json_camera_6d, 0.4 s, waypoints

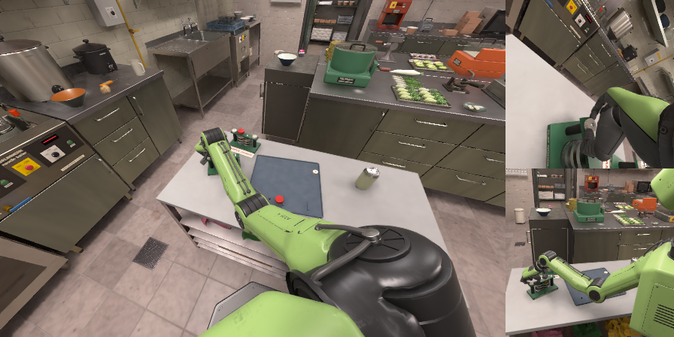R -198 -50 787, 16 43 89, -83 -42 36, 8, tips 18 31 106, 19 64 107, 6 44 72, -10 40 64. Head -28 49. Camera 633, 0 -66 -75
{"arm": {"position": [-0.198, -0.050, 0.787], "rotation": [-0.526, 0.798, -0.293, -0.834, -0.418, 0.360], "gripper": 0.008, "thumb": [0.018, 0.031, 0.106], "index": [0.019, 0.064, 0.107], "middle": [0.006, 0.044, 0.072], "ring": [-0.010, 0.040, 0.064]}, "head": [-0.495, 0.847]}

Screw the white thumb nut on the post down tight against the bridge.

{"arm": {"position": [-0.199, -0.048, 0.787], "rotation": [-0.764, 0.536, -0.358, -0.641, -0.577, 0.505], "gripper": 0.000, "thumb": [0.019, 0.046, 0.099], "index": [0.021, 0.049, 0.100], "middle": [0.007, 0.044, 0.067], "ring": [-0.010, 0.041, 0.059]}, "head": [-0.494, 0.847]}
